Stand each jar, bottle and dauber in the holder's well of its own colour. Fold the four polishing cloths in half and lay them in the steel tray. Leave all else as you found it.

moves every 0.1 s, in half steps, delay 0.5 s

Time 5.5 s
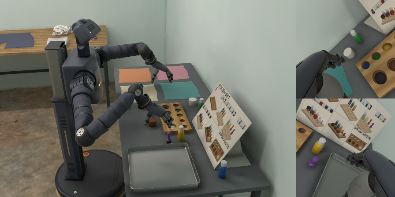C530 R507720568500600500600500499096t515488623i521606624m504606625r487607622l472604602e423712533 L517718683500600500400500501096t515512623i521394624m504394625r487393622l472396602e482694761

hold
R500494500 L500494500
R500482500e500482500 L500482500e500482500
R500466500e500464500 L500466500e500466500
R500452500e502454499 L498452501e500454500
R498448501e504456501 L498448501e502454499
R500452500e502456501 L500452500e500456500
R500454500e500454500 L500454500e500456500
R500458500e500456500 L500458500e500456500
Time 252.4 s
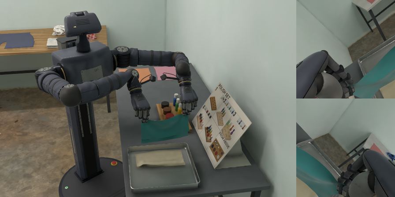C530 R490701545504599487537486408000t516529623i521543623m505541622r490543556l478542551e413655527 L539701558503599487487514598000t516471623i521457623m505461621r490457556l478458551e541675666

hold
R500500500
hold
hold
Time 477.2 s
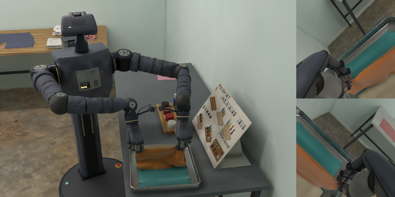C530 R483734531499600505525505403000t517534623i524546624m506544624r490543556l478542551e401666531 L532734537499600505502495600000t515458622i524447624m507447624r490457556l478458551e542682637

hold
hold
hold
hold
hold
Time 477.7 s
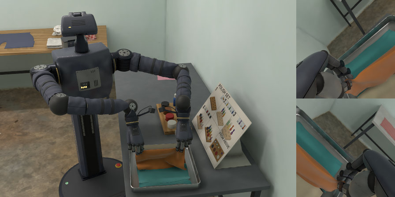C530 R484734530499600505525506403000t517534623i524546624m506544624r490543556l478542551e401667531 L532734536499600506502494600000t515458622i524447624m507447624r490457556l478458551e541682637

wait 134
R499500496 L501502496
R500504492500500498500 L500504490
R501508486 L500508484502500500500
R500510480502500498500 L501512478
R501512476 L504514474502502500500
R503516476502502500500 L504516474502502500500
R503518476504502501500 L504516474502502498500
R503520478 L504518474504502499500
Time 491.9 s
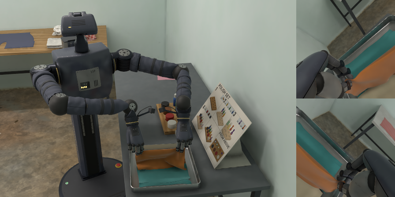C530 R484735529499600506525506403000t517534623i524546624m506544624r490543556l478542551e401668530 L532735535499600506502494600000t515458622i524447624m507447624r490457556l478458551e541683635

R503520478502502498500 L504520474
R503520478504502499500 L504520474502502500500
R503518478504502501500 L503520476504502501500
R505518479502502500500 L503520476
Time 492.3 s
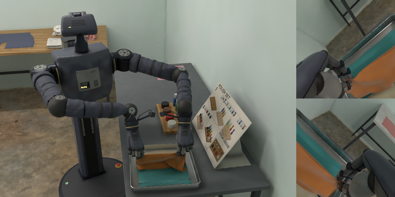C530 R484738524499600507525507403000t517534623i524546624m506544624r490543556l478542551e400670530 L533738529499600508503492600000t515458622i524447624m507447624r490457556l478458551e539685628

R505520479502502500500 L503520476502500498500
R503520476 L503520476502500498500
R503520478504500499500e503508503 L501520476502502500500
R503520478 L503520476502502500500
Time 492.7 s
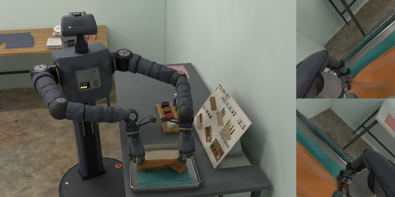C530 R485742519499599511523510403000t517534623i525546624m506544624r490543556l478542551e401673530 L534742524499599510505490599000t515458622i524447624m507447624r490457556l478458551e536686621

R503520478502502500500 L503520476504500499500
R503522478502502500500 L503522476504500499500
R503522478504500499500 L503522476
R503522478 L503522478502500500500
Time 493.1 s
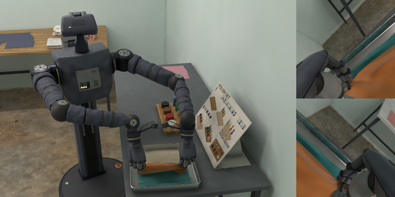C530 R486747515499599512522512403000t517534623i524546624m506544624r490543556l478542551e402676531 L535747519499599513505487599000t515458622i524447624m507447624r490457556l478458551e532688615

R502520482502500500500e505526507 L502518480502500500500
R501518486502502500500e500528508 L501516484
R500512490e501522506 L501512488502500498500
R502508492500500500500e499516506 L499510494
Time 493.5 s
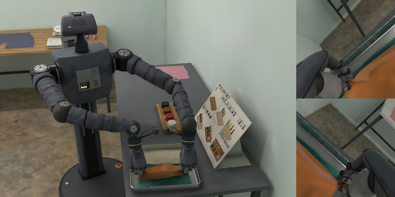C530 R487751510499599515522515404000t517534623i524546624m506544624r490543556l478542551e403679532 L535751514499599515506485599000t515458622i524447624m507447624r490457556l478458551e527690607

hold
hold
R500498500
hold
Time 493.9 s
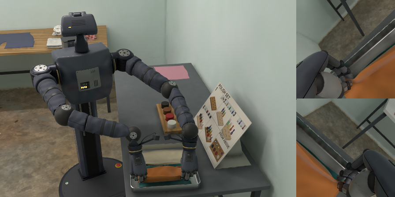C530 R487755506499599517521517404000t517534623i524546624m506544624r490543556l478542551e404684534 L536755510498599517506483598000t515458622i524447624m507447624r490457556l478458551e522691601

hold
hold
L500498498
hold
